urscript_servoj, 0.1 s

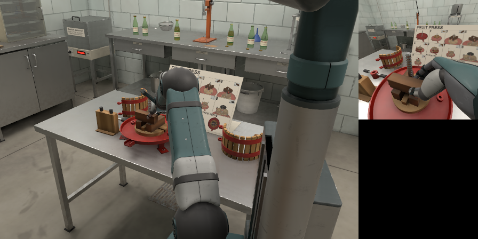R joints 68 45 79 2 55, 384 -695 143, 63 -22 -75, -32 -95 1, 24, tips 15 26 124, 21 64 126, 4 65 125. Torso joints 518. Base. Camera 6 461 716, 19 -88 -44, -98 -22 1
servoj([1.1822, 0.7855, 1.3793, 0.0378, 0.9674])
rq_move(191)
set_thumb([0.015, 0.026, 0.124])
set_index([0.021, 0.064, 0.126])
set_middle([0.004, 0.065, 0.125])
set_torso([0.518])
set_base([0.000, 0.000, 0.0000])

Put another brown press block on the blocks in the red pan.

servoj([1.1819, 0.7859, 1.3794, 0.0367, 0.9682])
rq_move(228)
set_thumb([0.016, 0.033, 0.123])
set_index([0.021, 0.059, 0.125])
set_middle([0.004, 0.063, 0.125])
